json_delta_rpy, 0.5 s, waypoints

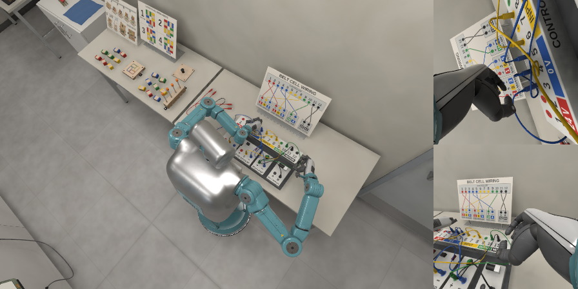R 376 -323 1062, 6 71 -70, 100 -9 0, 9, tips 17 30 106, 18 64 108, 7 44 75. L 500 58 957, 57 63 -53, -74 67 0, 8, tips 17 -31 106, 18 -63 108, 6 -44 74. Base. Camera -136 -397 2387, 23 34 -91, 62 -77 -13

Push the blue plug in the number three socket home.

{"right": {"position": {"x": 0.1, "y": -0.2, "z": -0.1}, "rotation": {"roll": 0.1, "pitch": 0.0, "yaw": 0.0}, "thumb": {"thumb_x": 0.0, "thumb_y": -0.2, "thumb_z": 0.1}, "middle": {"middle_x": 0.0, "middle_y": 0.1, "middle_z": 0.2}}, "left": {"position": {"x": 8.3, "y": 8.7, "z": -38.0}, "rotation": {"roll": -0.1, "pitch": 0.2, "yaw": 0.1}, "grip": 0.09, "thumb": {"thumb_x": 0.0, "thumb_y": 0.3, "thumb_z": 0.1}, "index": {"index_x": -0.6, "index_y": 0.0, "index_z": 0.0}, "middle": {"middle_x": -0.1, "middle_y": -0.3, "middle_z": -0.1}}}
